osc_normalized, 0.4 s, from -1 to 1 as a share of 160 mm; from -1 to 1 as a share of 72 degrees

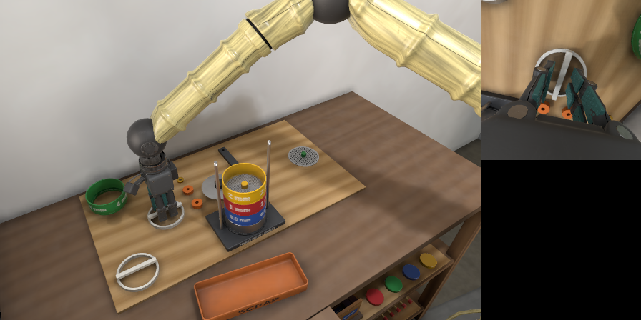R 883 -234 41, 0 0 -100, 66 -76 0, 33. Base. Camera 552 348 748, 16 -74 -65, -98 -18 -3

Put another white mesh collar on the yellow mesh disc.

[-0.003, 0.001, -0.002, 0.000, 0.000, 0.000, 1.00, 0.000, 0.000, 0.000]
